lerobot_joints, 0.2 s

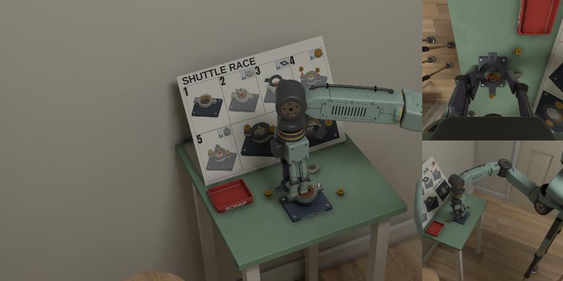R joints 10 99 -82 93 99 -98 -24, 655 320 105, 0 0 -100, 96 30 0, 56. Torso joints 618. Base. Camera -592 478 1304, 77 2 -64, -5 -99 -9
{"j1.pos": 10.4, "j2.pos": 98.7, "j3.pos": -81.7, "j4.pos": 92.7, "j5.pos": 99.5, "j6.pos": -97.6, "j7.pos": -23.6, "grip.pos": 47, "t1.pos": 618.0, "forward.pos": 0.0, "left.pos": 0.0, "turn_left.pos": 0.0}

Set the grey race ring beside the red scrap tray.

{"j1.pos": 4.1, "j2.pos": 98.2, "j3.pos": -83.3, "j4.pos": 89.3, "j5.pos": 98.4, "j6.pos": -96.5, "j7.pos": -21.0, "grip.pos": 37, "t1.pos": 619.1, "forward.pos": 0.1, "left.pos": 0.0, "turn_left.pos": 0.0}
